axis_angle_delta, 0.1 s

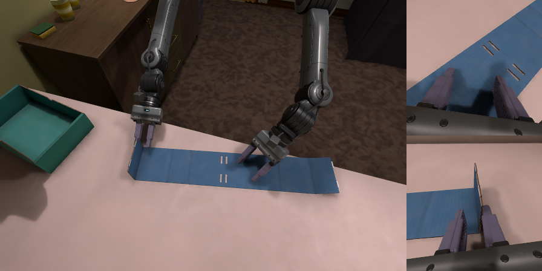R 519 -276 34, 92 -5 -39, 0 -99 12, 27. L 575 72 21, 46 -55 -70, -77 -64 0, 61. Base. Camera 856 -46 641, -53 -5 -84, -8 100 0

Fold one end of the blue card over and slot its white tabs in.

right position: -0.1 -0.3 0.0; gripper: 0.0
left position: -0.7 0.0 -1.1; rotation: 0.66 0.75 0.06 1.2
